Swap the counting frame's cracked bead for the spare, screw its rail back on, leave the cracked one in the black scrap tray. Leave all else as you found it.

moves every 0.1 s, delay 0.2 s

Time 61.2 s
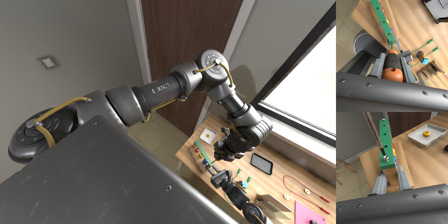C552 R564701297463547580591500542024e603632191 L565654295500600500595500469032e526550328

L500499500500566500500e500499501
L499500500500566499500e499499501
L500500500500566499500e500498499
L500500500500566500500e499503502
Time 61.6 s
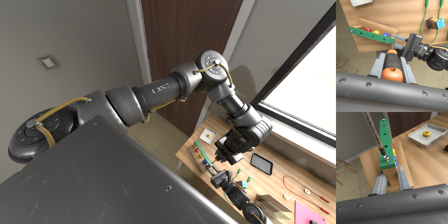C552 R565701297463547580591500542024e603632190 L565654295500600500536500407032e526550328

L500499500500566500500
L499499500500566500500e499500502
L499500501500566500500e500499500
L500500501500567500500e500500500
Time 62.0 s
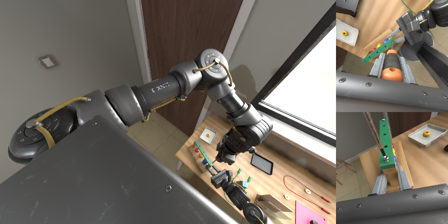C552 R565700297463547580591500542024e603632190 L565653295500600500450500413032e526549328

L500500501500560500500e500500500
L500501500500550500500e500502501
L499501500500533500500
L500502500500516500500
